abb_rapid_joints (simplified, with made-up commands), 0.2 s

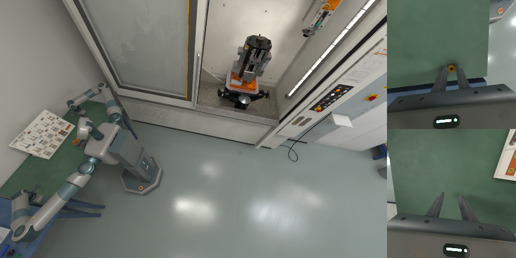R joints 101 53 -106 107 -86 82 -36, 580 -316 78, 0 0 -100, 100 -1 0, 46. L joints 108 79 -122 114 -92 76 -57, 472 500 17, 0 0 -100, -100 1 0, 26. Torso joints 686. Base. Camera -731 395 1460, 5 -52 -85, -98 -18 5
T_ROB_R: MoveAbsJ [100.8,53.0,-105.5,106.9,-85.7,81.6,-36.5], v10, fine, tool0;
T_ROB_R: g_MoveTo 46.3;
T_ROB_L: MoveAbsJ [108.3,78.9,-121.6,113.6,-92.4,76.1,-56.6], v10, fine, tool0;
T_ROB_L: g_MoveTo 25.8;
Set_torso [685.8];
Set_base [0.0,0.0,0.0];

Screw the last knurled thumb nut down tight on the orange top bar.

T_ROB_L: MoveAbsJ [109.3,78.8,-121.6,114.0,-91.9,76.9,-56.2], v20, fine, tool0;
T_ROB_L: g_MoveTo 14.2;
